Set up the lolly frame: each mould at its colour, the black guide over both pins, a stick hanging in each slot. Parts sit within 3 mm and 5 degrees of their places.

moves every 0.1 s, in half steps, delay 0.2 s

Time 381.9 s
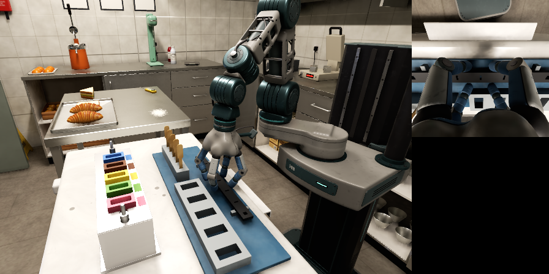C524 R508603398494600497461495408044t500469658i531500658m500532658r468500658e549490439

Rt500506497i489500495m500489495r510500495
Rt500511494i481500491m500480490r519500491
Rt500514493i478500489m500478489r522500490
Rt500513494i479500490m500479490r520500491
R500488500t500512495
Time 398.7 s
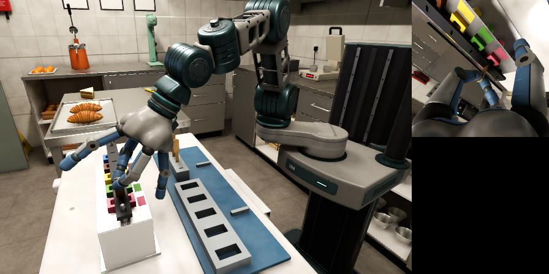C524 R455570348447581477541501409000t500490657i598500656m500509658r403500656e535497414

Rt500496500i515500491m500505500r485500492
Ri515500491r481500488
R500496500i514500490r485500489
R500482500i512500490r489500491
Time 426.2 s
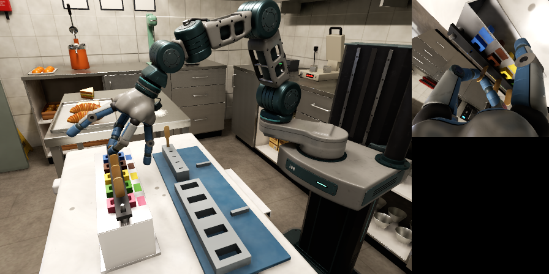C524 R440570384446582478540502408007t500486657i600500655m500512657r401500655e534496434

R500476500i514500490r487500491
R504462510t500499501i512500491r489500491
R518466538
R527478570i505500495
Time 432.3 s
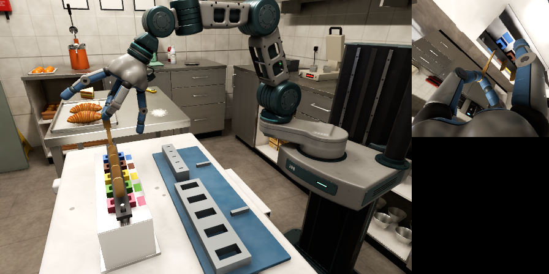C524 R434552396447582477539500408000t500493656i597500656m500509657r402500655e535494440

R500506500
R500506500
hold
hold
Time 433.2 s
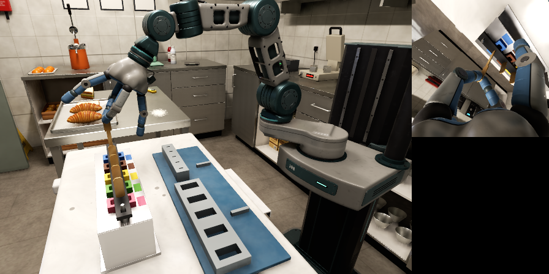C524 R435556396447582477539500408000t500493656i597500656m500509657r403500655e534495441

R500558500
R502544500
R502524500
hold
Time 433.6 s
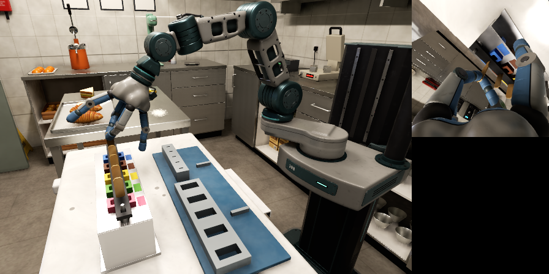C524 R434568396447582477540500408000t500493656i597500656m500509657r403500655e532497441

hold
hold
Rt500504498m500493496
Rt500499500m500499500
Rt500498500m500502500
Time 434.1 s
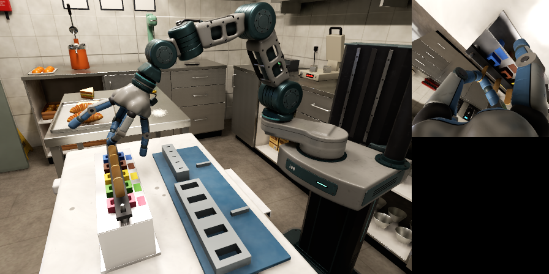C524 R435570396447582477540500408000t500492656i597500656m500509657r403500655e532497440

Rt500496500m500504500
Rt500496500m500505500
Ri502500499r498500499
Rt500497500i513500493r488500493
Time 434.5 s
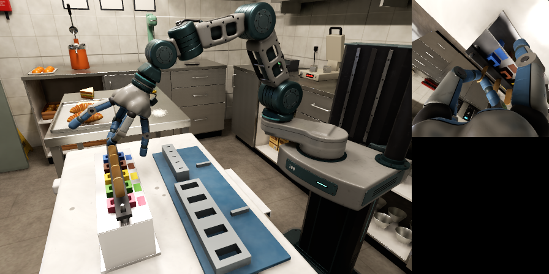C524 R435570396447582477540500408006t500488657i597500656m500513657r403500655e532497440

Ri515500492r485500492
R500488500t500498501i515500491m500501500r481500488
R500468500i514500490r488500492
R514448506i512500490r490500492
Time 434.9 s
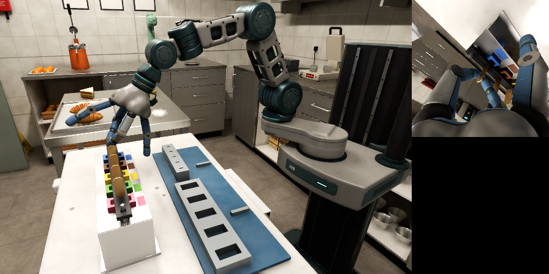C524 R435568396447582477540500408011t500485657i612500647m500515657r386500646e532497440

R540438516i509500492r493500494
R566440527r494500495
R586452535i503500498
R586468537
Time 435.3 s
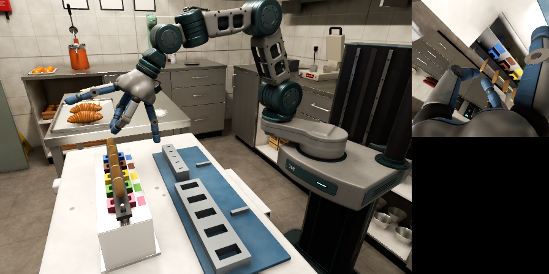C524 R444556400447581477540500408012t500485658i623500639m500515657r377500639e541493445

R574478533
R550488521
R524498508
hold
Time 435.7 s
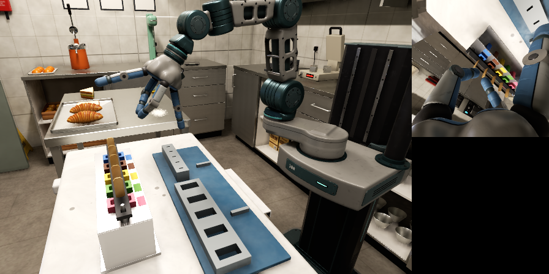C524 R457552405447581477540500408012t500485658i624500638m500515657r376500638e555489453

hold
hold
hold
hold
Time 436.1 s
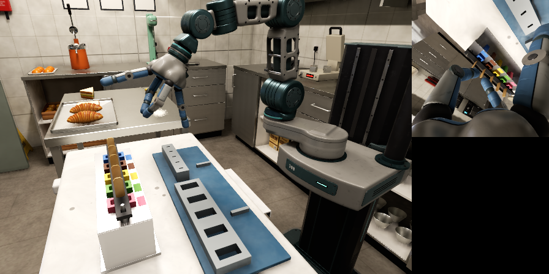C524 R458552406447582477540500408012t500485658i624500638m500515657r376500638e556489453

hold
hold
hold
hold
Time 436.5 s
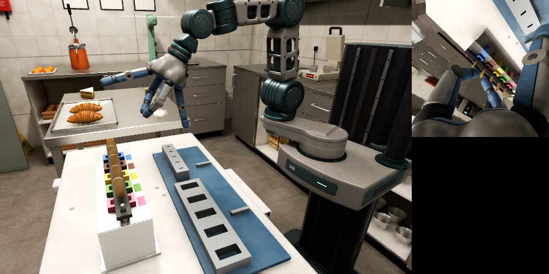C524 R458552406447582477540500408012t500485658i624500638m500515657r376500638e556489453

hold
hold
hold
hold
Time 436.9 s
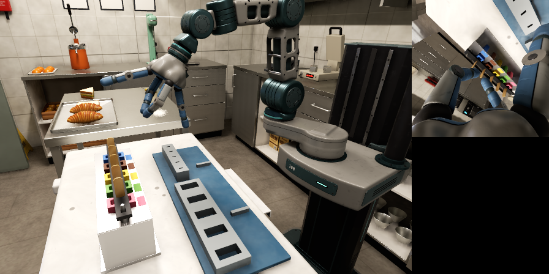C524 R458552406447582477540500408012t500485658i624500638m500515657r376500638e556489453

done
